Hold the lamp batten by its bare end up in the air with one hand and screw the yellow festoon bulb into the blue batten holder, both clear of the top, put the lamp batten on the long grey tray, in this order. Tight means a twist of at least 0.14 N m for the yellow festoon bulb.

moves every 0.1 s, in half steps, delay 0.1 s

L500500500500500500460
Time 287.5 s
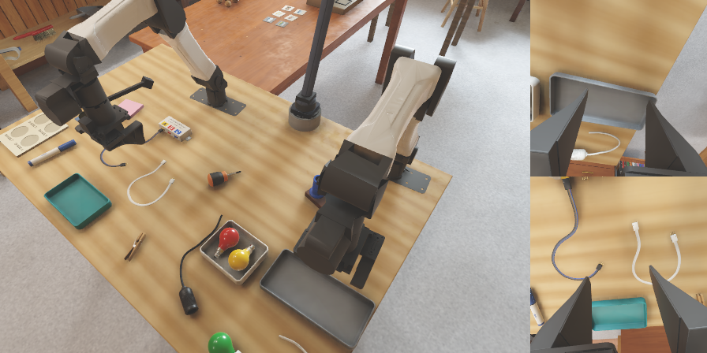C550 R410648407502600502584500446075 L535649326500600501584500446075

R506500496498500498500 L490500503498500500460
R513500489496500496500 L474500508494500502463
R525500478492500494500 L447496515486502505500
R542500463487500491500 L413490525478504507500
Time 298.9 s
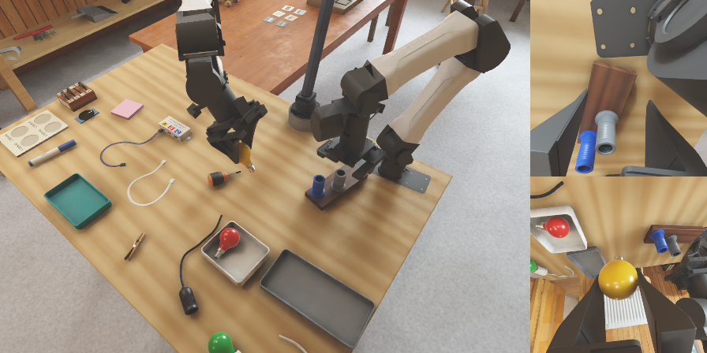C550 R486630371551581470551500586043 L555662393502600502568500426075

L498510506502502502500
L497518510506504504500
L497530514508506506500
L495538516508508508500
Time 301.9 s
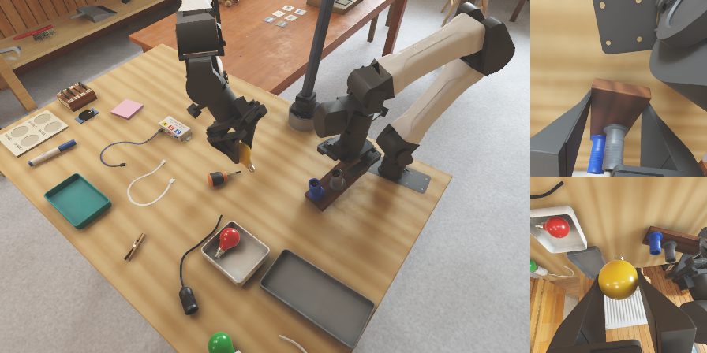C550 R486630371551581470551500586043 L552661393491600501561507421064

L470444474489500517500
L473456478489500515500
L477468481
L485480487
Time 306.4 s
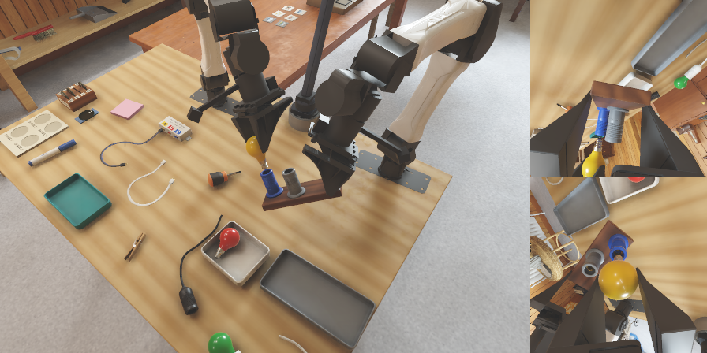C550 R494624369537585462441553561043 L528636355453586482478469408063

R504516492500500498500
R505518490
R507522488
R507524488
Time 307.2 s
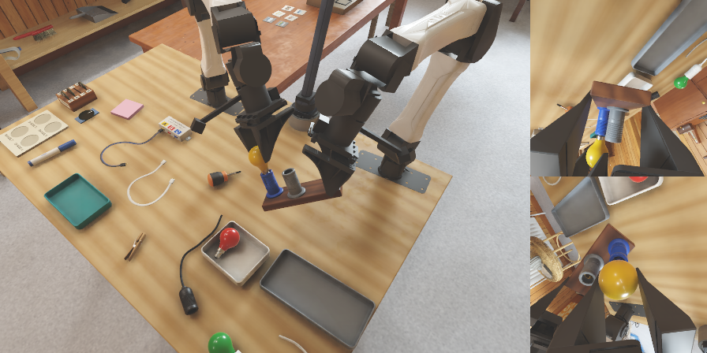C550 R496628366538584461441554560043 L528636355453586482478468408063

hold
R502510498519542481500
R502510498536584462500
R502510498551616447500
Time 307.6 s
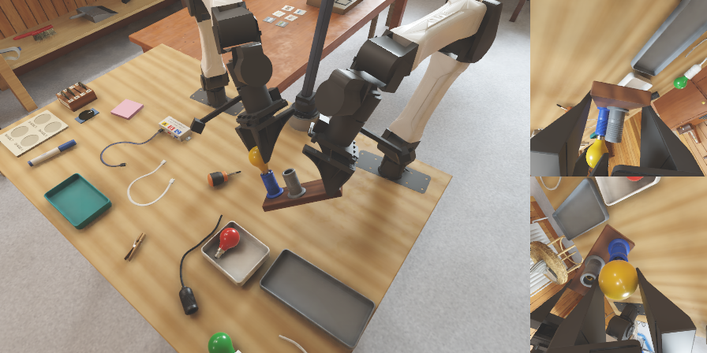C550 R496628366538584461452554569043 L528636355453586482478468408063

R502510500555626443500
R506510500555628443500
R506508502555628443500
R508506500554628441500
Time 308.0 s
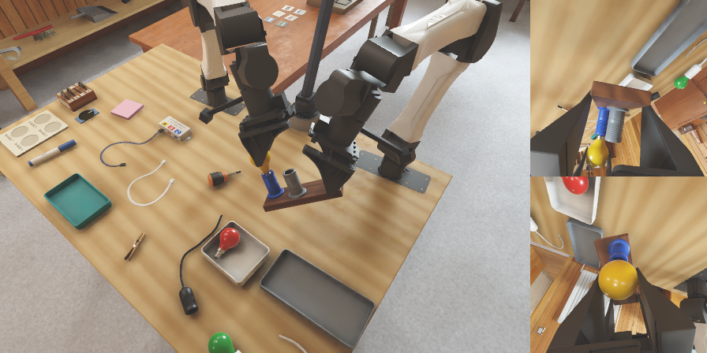C550 R495629366536584459529531590043 L529636355454587482476468408063

R508504500554630441500
R508504498553630441500
R506504496553630441500
R506502494553630443500
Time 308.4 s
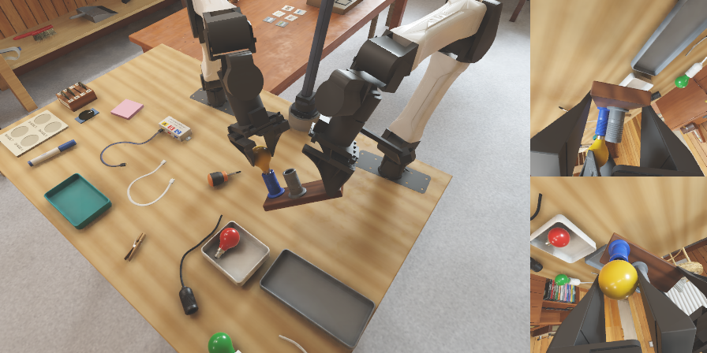C550 R496630367535584460588486546043 L529636354454587482475467409063

R506502494553632443500
R508502492553632443500
R506508492553632443500
R505510490553630443500
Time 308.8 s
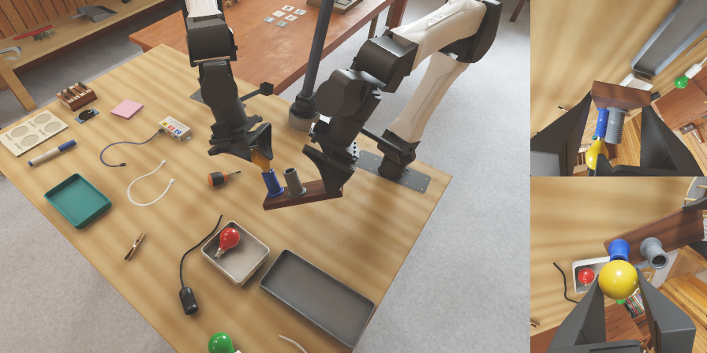C550 R496629367534585460581452467043 L529636355454587482476468408063

R506510492555630443500
R506510494555630443500
R506508494553624445500
R504508496538588462500
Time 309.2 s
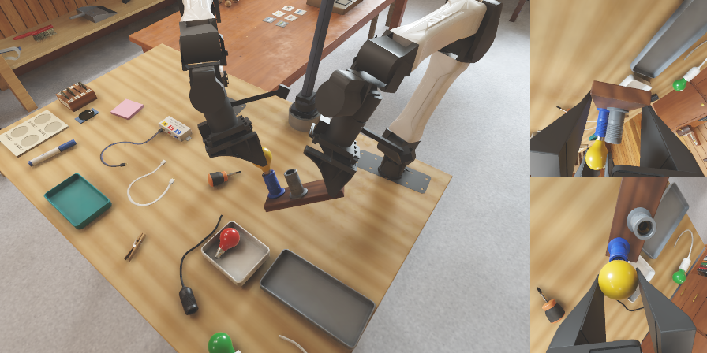C550 R496629367534586462515455412043 L529636355455587481478469408063

R502508496519548481500
hold
R502508496502506498500 L478488497497506510500
hold
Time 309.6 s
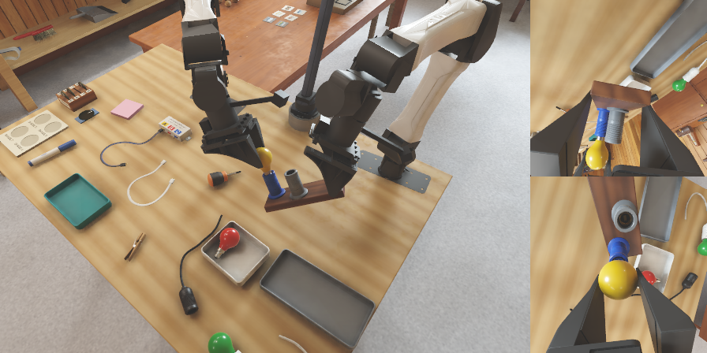C550 R496629366534586462483466407043 L529636354455587481478468408063

R502506496
R502506496496494504528
R504506498483458519500
R506504500466416536500
R506502498453386549500 L478488495
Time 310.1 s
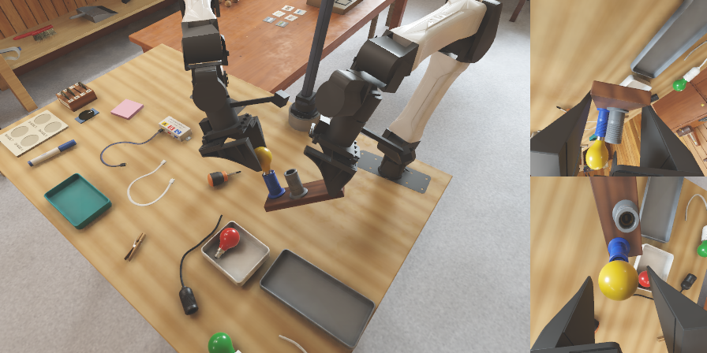C550 R496630367534586463489464407071 L529636355454587481478469408063

R502500500447374553500
R498500500447372555500
R498502502447370557500
R500504502447372557500
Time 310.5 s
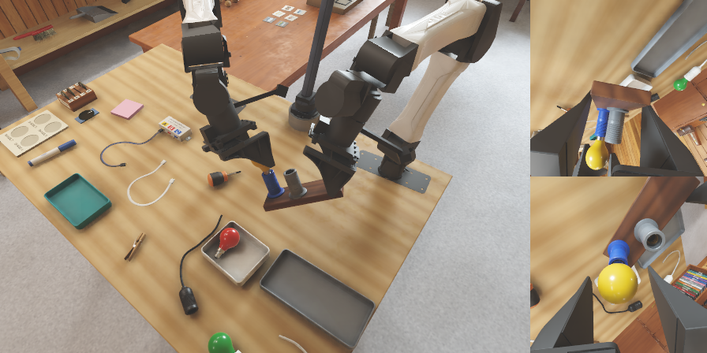C550 R497630366534585461560448439071 L529636355454587482478469408063

R498504500447372557500
R498504498447372557500
R496502496447372557500
R498502498447374557500
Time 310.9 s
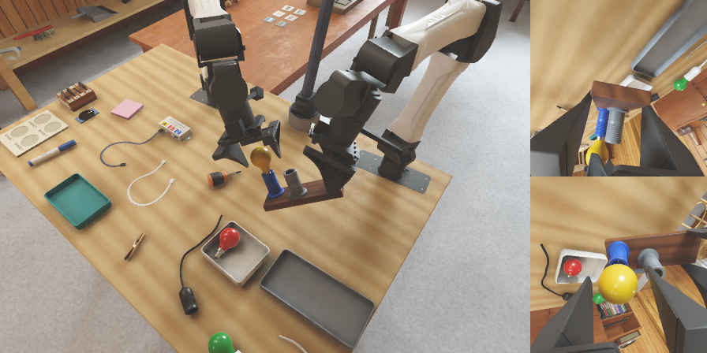C550 R496630367535585461594468516071 L529636355454587482478469408063

R498502496447374559500
R498498498446372559500
R498494498446372559500
R500492496445374557500
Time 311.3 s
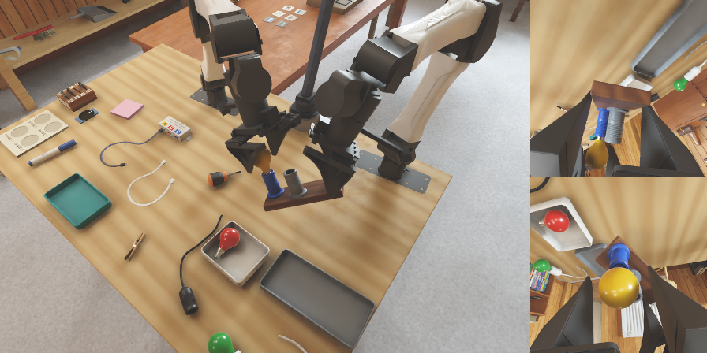C550 R496631366535585462558512581071 L529636355454587482478469408063

R500492496445372557500
R502494496445372557500
R502496498449380555500
R502498500462414540500
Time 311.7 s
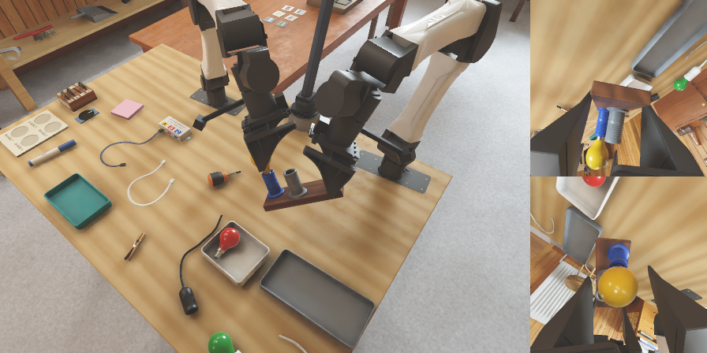C550 R496630366536585461480547586071 L529636355454587482478469408063

R504498502
hold
hold
R500496502500504498469
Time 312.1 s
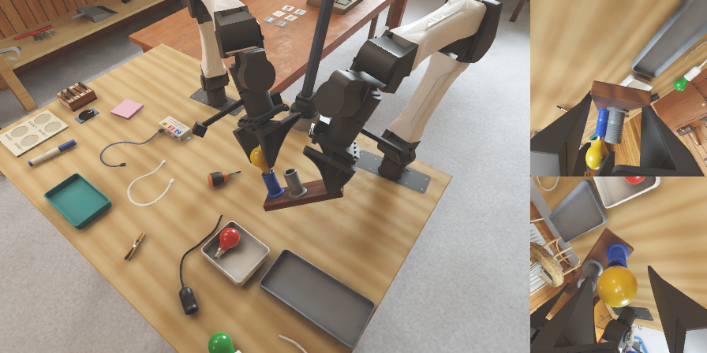C550 R496630365535585461443552563071 L529636355454587482477469408063

R500496500506514494500
R498494500519550477500
R498496500536588462500
R498498502547616449500 L484488493
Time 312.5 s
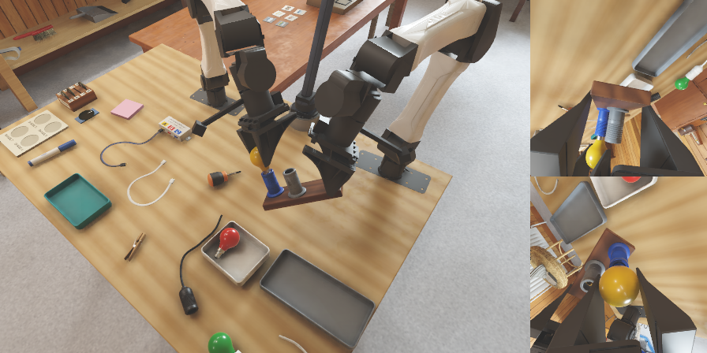C550 R496630366536585462451552570043 L528636355454587482477469408063

R500498502551624443500
R506498504551626441496
R508498506551628441500
R510496503553628441500
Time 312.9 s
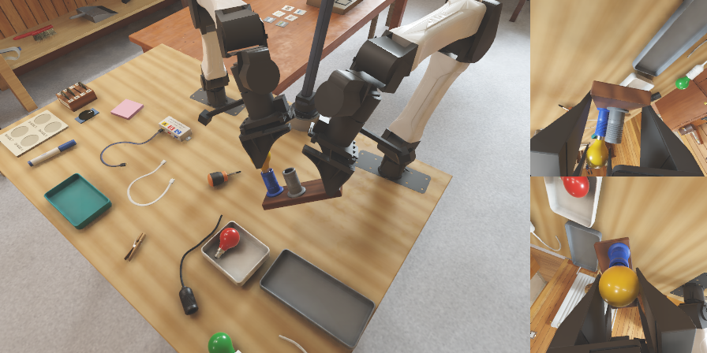C550 R495631366535585461525531592043 L528636355453587483477469408063

R512494503553626441500
R514494501551626441500
R514492499551626441500
R514490497551628441500
